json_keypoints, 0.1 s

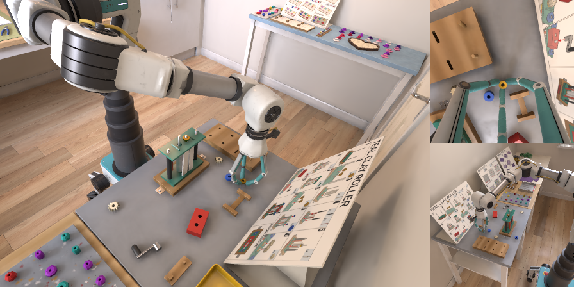R 638 22 14, 0 0 -100, 67 -74 0, 16, tips 0 -14 201, 14 8 200, -12 7 201. Base. Camera 835 -450 637, -41 60 -69, 76 64 10
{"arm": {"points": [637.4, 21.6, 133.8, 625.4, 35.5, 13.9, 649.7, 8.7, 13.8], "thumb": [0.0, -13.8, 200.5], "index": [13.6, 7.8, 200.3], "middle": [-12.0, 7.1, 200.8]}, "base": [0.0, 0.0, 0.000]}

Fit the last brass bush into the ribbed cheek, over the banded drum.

{"arm": {"points": [637.6, 21.5, 133.5, 630.8, 29.6, 13.5, 644.6, 14.3, 13.5], "thumb": [0.0, -9.0, 198.4], "index": [7.5, 4.8, 198.2], "middle": [-5.0, 3.1, 197.8]}, "base": [0.0, 0.1, 0.000]}
